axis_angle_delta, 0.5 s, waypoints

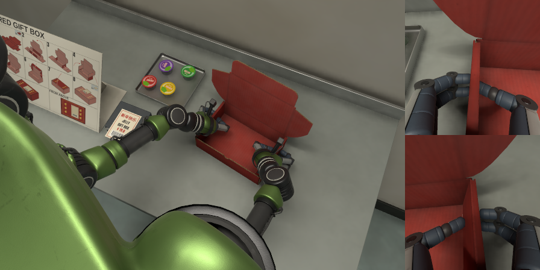R 594 -111 28, 71 3 -70, 5 -100 1, 20, tips 0 -19 126, 12 18 127, -12 17 128. L 579 127 23, 69 8 -72, 5 -100 -6, 3, tips 0 12 126, 12 -9 129, -12 -8 128. Base. Camera 59 -251 1147, 34 30 -89, 62 -79 -2

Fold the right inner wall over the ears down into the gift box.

right position: 0.1 0.0 -0.1; rotation: 0.45 0.45 0.77 0.1; gripper: 0.0; thumb: 0.0 1.2 -0.3; index: 0.0 -1.0 -0.2; middle: 0.0 -1.1 -0.3
left position: 0.1 0.0 -0.1; gripper: 0.0; thumb: 0.0 -1.8 -1.3; index: 0.0 1.7 -1.0; middle: 0.0 1.2 -0.8
base: 0.0 0.0 0.0
